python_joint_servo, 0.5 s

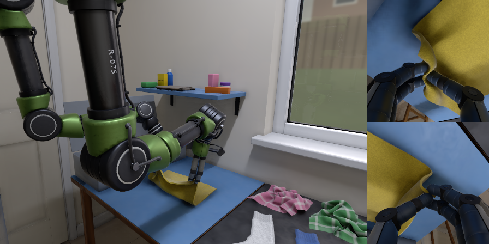R joints -3 -2 103 29 -79 145, 456 -138 100, -20 9 -98, -74 -67 9, 0, tips 0 -1 140, 12 7 145, -12 2 143. L joints -15 0 97 27 -71 151, 457 52 78, -20 -9 -98, 71 -70 -8, 0, tips 0 7 141, 12 -8 145, -12 -8 144. Torso joints 713. Base. Camera -126 -588 467, 74 64 -22, 65 -76 1
right.servo_j([-0.045, -0.039, 1.798, 0.513, -1.379, 2.531])
right.gripper.move(0.000)
right.move_thumb(0.000, -0.001, 0.140)
right.move_index(0.012, 0.007, 0.145)
right.move_middle(-0.012, 0.002, 0.143)
left.servo_j([-0.260, 0.000, 1.685, 0.472, -1.231, 2.642])
left.gripper.move(0.000)
left.move_thumb(0.000, 0.007, 0.141)
left.move_index(0.012, -0.008, 0.145)
left.move_middle(-0.012, -0.008, 0.144)
torso.move(0.713)
base.move(0.000, 0.000, 0.000)

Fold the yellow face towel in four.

right.servo_j([-0.032, 0.238, 1.400, 0.519, -1.430, 2.546])
right.move_thumb(0.000, 0.016, 0.129)
right.move_index(0.012, -0.012, 0.135)
right.move_middle(-0.012, -0.011, 0.136)
left.servo_j([-0.218, 0.187, 1.425, 0.513, -1.328, 2.651])
left.move_thumb(0.000, -0.013, 0.130)
left.move_index(0.012, 0.011, 0.135)
left.move_middle(-0.012, 0.010, 0.135)
